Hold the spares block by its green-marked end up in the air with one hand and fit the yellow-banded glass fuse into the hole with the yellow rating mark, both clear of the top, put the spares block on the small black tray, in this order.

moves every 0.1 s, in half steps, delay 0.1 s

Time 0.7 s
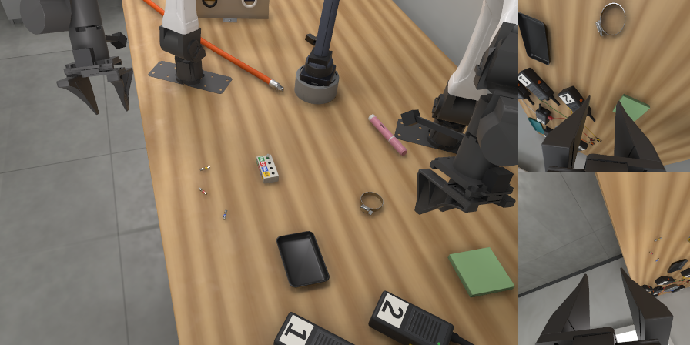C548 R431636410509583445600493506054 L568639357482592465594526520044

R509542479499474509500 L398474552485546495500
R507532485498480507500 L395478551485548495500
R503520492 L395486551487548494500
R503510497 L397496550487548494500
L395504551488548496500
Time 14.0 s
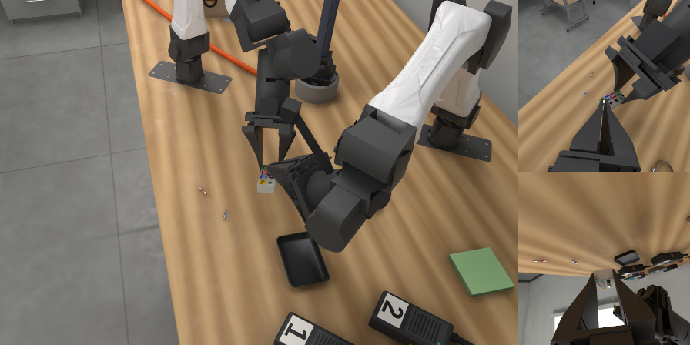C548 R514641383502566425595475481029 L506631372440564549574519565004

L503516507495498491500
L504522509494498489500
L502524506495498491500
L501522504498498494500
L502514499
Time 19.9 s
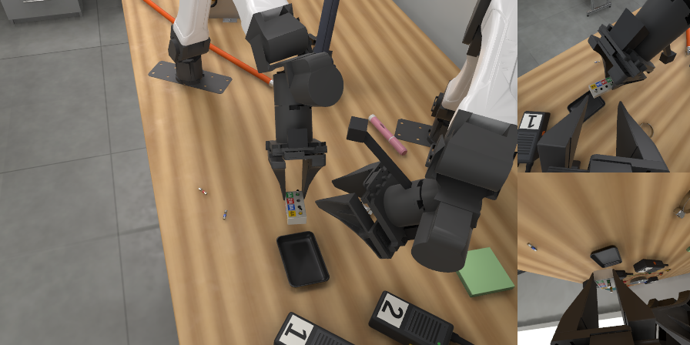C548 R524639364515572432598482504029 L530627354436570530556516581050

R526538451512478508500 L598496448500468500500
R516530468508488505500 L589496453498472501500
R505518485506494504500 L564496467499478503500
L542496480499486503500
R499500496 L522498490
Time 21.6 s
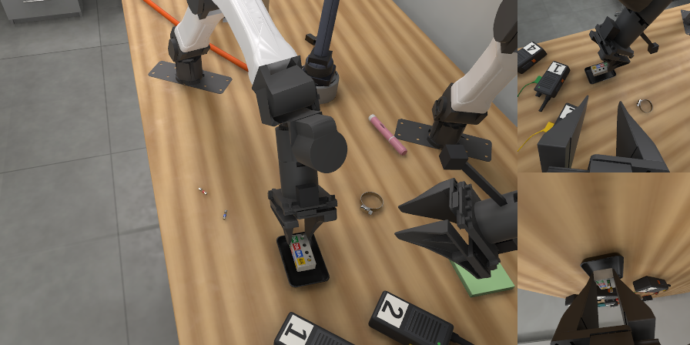C548 R525652352520577440598487516029 L553627342430570514534516593050

R499522496
R499518496
R499516496
R497516499500500500500
hold
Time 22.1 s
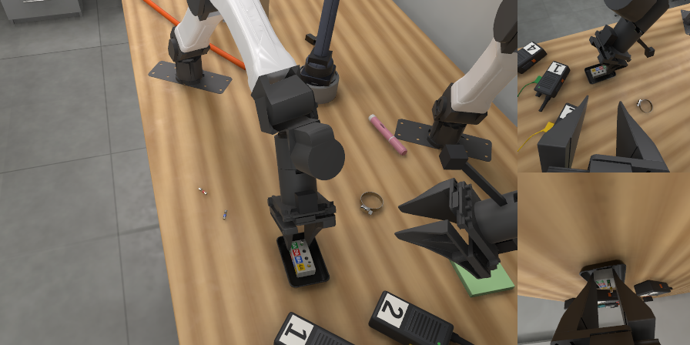C548 R525655352521576438598487516029 L553627342430570514534516593050

R494516502
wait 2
R495514504503500501511
R495514504
hold
R494514507
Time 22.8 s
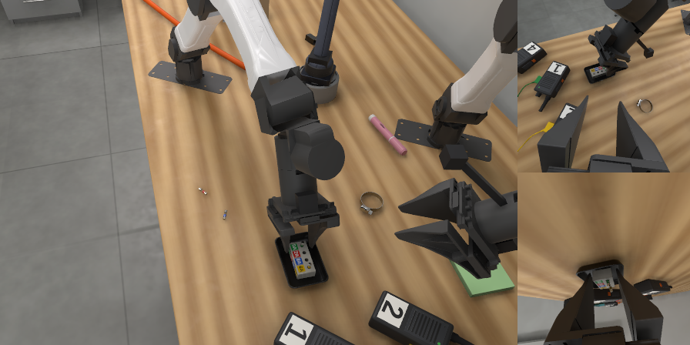C548 R526655351521575437598486516040 L553627342430570514534516593050

R495508508
R494502511
R487488518
R486470525
R482450531
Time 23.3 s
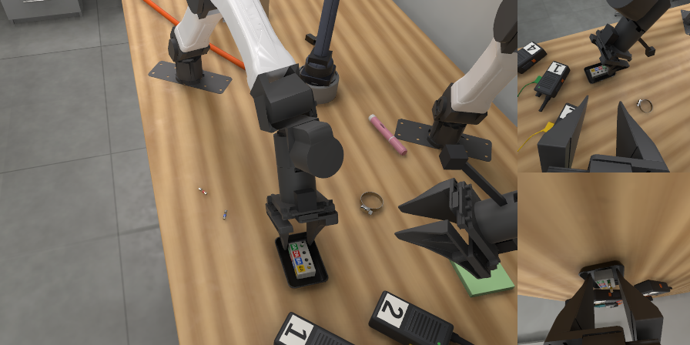C548 R525654353520576439598487517040 L553627342430570514534516593050

R478436538500500500520
R476434550
R478440553
R481458546
R487474533
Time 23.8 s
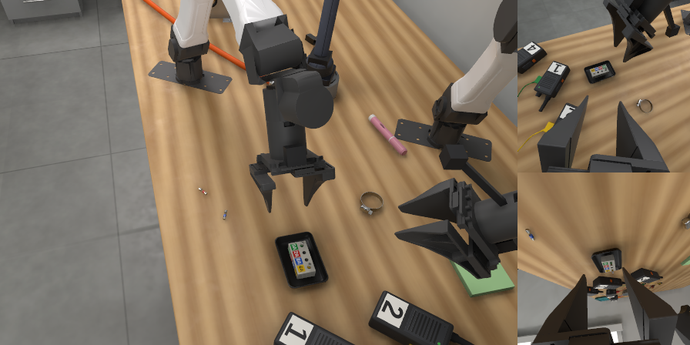C548 R520640364521576439598487517060 L553627342430570514534516593050

R492488518
hold
hold
hold
hold
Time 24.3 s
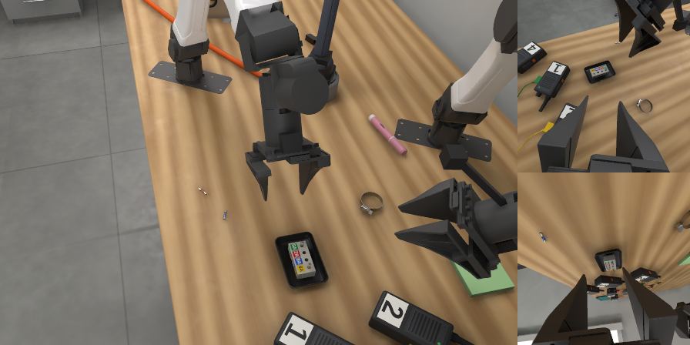C548 R519638366520577439598487517060 L553627342430570514534516593050

hold
hold
hold
hold
hold
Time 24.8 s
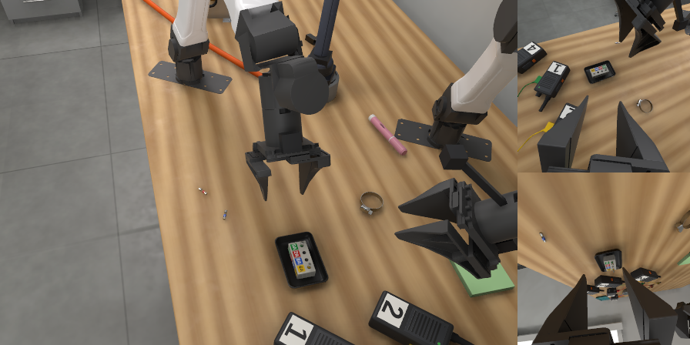C548 R519638366520577439598487517060 L553627342430570514534516593050

hold
hold
hold
hold
hold
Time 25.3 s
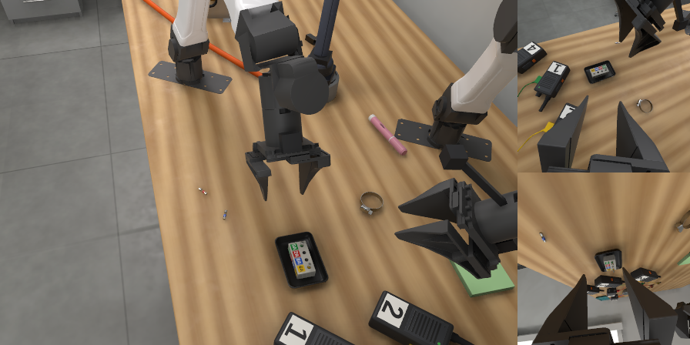C548 R519638366520577439598487517060 L553627342430570514534516593050

done
